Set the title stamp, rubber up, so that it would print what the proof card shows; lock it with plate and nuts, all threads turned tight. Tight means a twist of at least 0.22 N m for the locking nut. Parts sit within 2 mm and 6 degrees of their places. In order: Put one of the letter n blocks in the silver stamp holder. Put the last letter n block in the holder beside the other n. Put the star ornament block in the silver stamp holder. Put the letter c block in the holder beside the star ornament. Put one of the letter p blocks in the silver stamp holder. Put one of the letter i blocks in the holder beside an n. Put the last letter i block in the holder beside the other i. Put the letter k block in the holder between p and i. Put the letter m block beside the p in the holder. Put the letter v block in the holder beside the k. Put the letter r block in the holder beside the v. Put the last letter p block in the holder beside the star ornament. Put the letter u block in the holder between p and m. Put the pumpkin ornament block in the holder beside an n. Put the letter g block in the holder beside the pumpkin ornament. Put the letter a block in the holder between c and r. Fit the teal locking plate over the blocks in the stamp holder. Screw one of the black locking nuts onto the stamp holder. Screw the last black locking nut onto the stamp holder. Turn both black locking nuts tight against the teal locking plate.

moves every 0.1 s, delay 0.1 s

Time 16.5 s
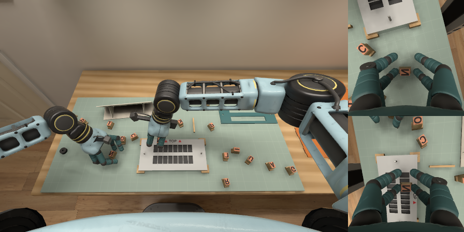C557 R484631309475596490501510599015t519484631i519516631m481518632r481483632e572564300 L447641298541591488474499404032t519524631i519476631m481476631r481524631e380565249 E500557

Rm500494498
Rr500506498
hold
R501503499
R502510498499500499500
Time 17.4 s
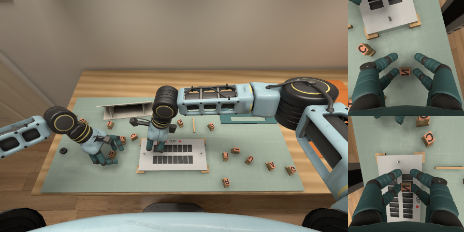C557 R484635306476596489500512599015t519484631i519516631m481517631r481483631e571566299 L447641298541591488474499404032t519524631i519476631m481476631r481524631e380565249 E500557

R500505500m500492498
R499503501
R499502501502500503500r500508497
R501502500504500507500
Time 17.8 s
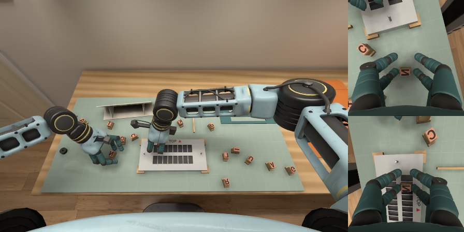C557 R484638306476596489500512599015t519484631i519516631m481517631r481483631e570566299 L447641298541591488474499404032t519524631i519476631m481476631r481524631e380565249 E500557

R505503498507500511500m500492497
R508504495509500515500
R508504494508500515500
Rm500492497r500509497
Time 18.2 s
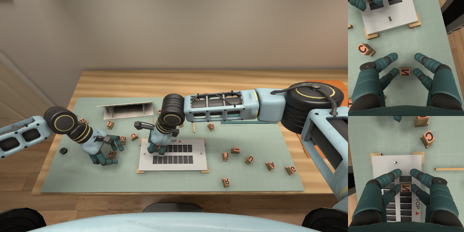C557 R484639307469595493499507600015t519484631i519516631m481517631r481483631e576568298 L447641298541591488474499404032t519524631i519476631m481476631r481524631e380565249 E500557

hold
R501499498501500502500
Rr500509497
R501499499m500491497r500510497
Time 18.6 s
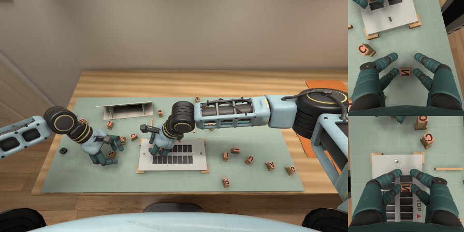C557 R485640306458591499499501600015t519484631i519516631m481517631r481483631e581569296 L447641298541591488474499404032t519524631i519476631m481476631r481524631e379565249 E500557

hold
Rt500494500i500506500m500497498r500504498 Lt500495500i500506500m500506500r500495500
R501499499t500491500i500509500m500501498r500499498 L501500499
Rm500503498r500498498 Lt500495500
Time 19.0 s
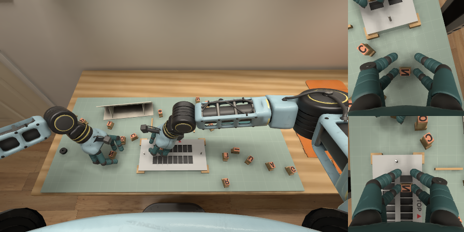C557 R485640306458591499499501600017t519483631i519516631m481517631r481483631e582569295 L447641298541591488474499404030t519523631i519477631m481477631r481523631e380565249 E500557

R501498499m500503499r500497499 Lt500495500i500504500m500504500r500495500
R501497499m500504500r500496500 Lt500497499i500506498m500506498r500495499
R501495499m500505501r500495501 Lt500492497i500514495m500514495r500487496
R501491499i500501500r500495501 Lt500489495i500520491m500521491r500480492
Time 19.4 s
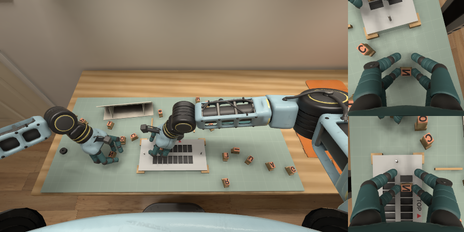C557 R485639306458591499499501600033t519475631i519524631m481520630r481480630e582569295 L447641298541591488474499404017t519517631i519483631m481482631r481518631e380565249 E500557

R501484499m500503501r500496501 L501495499t500491497i500515494m500518493r500482493
R502478500 L500490499t500497499i500506498m500515494r500485494
R508479507500499500500 L500482499t500507503i500487505m500499500r500499500
R517484517500498500500 L502476499t500507503m500499501
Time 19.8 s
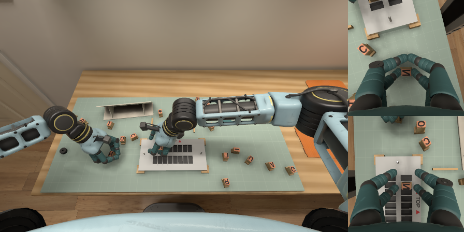C557 R486635306458591499499501600033t519475631i519525631m481524631r481476631e583567296 L447640298541591488474499404000t519509628i519497626m481484631r481517631e379565248 E500557

R531490532500496500500e521487496 L511472498501499501500r500498500
R545495545500495500500e525488493 L522471497502497502500r500497500
R558498560500494500500 L540479495504494503500m500503500
R567500568500493500500 L556489493505491505500m500503499
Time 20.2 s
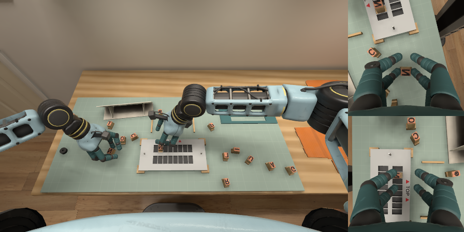C557 R494631315458591497495501600034t519475631i519525631m481524631r481475631e589564295 L450632298540591490475500403015t519516631i519485631m481482632r481518631e379562248 E500557

R572500573500492500500 L572497490506489507500m500504499r500497500e528543535
R573500574501492500500 L582499489507487508500r500496499
R568499569501493500500 L582499490507487508500
R562500562501493500500 L576499491507487507500m500504498
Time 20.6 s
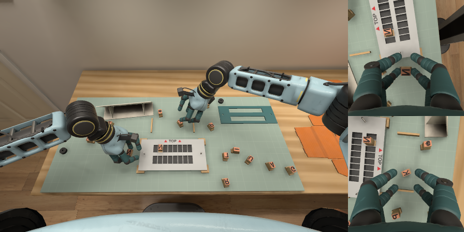C557 R513631336458591494488501599034t519475631i519525631m481524631r481475631e594562292 L467630296534594498484503401016t519516631i519484631m481482632r481518632e386574258 E500557

R548502548 L560502492505489506500m500505498
R534505534501496499500 L544505493504492504500r500496498
R519504519 L525505495m500505498r500495498
Lm500505498
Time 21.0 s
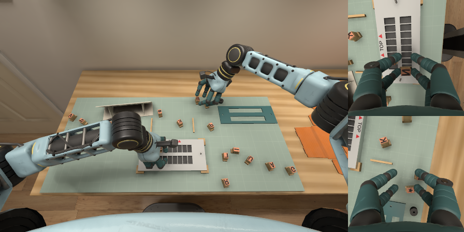C557 R532631355458590491481501598034t519475631i519525631m481524631r481475631e589563294 L490630294526596508497509400016t519516631i519484631m481482631r481517632e404589270 E500557

hold
Lm500506498
hold
Lr500494498
